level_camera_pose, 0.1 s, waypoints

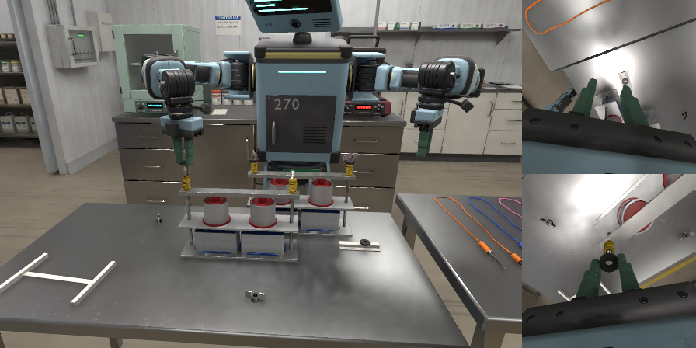R -214 299 911, 0 100 0, 86 0 -51, 27. L 461 279 932, 0 100 0, -60 0 -80, 38. Base. Camera 587, 0 35 94, 100 0 0
R446575478500600500586500449027 L615570483500600500440500420038 B500500500

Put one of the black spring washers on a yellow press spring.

R446576478500600500586500449017 L615570483501600499440500420038
